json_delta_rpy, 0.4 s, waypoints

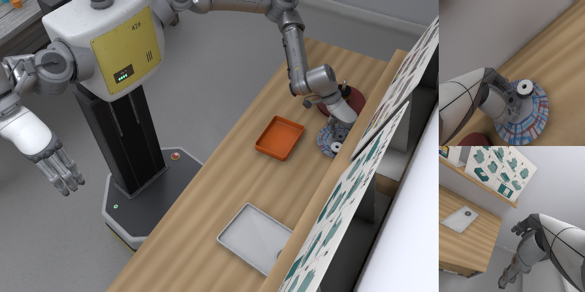R 444 -409 496, 0 0 -100, 100 0 0, 104, tips 9 -10 133, 25 112 135, 7 113 135, -11 113 131. L 675 380 29, -1 0 -100, -100 -7 1, 23, tips 16 -33 133, 26 -73 135, 6 -72 135, -11 -67 132. Base. Camera 1070 -522 1187, -46 41 -78, 73 68 -7

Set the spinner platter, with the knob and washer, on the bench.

{"right": {"position": {"x": -0.1, "y": 0.2, "z": -0.1}, "rotation": {"roll": 0.0, "pitch": -0.1, "yaw": 0.0}}, "left": {"position": {"x": -0.1, "y": 0.4, "z": -6.1}, "rotation": {"roll": 0.0, "pitch": -0.2, "yaw": 0.1}, "grip": 0.09, "thumb": {"thumb_x": 2.0, "thumb_y": -29.5, "thumb_z": -12.0}, "index": {"index_x": -3.1, "index_y": 23.0, "index_z": -8.0}, "middle": {"middle_x": 0.0, "middle_y": 8.8, "middle_z": -3.2}, "ring": {"ring_x": 0.0, "ring_y": -0.5, "ring_z": 0.0}}, "base": {"forward": 0.0, "left": 0.1, "turn_left": 0.0}}
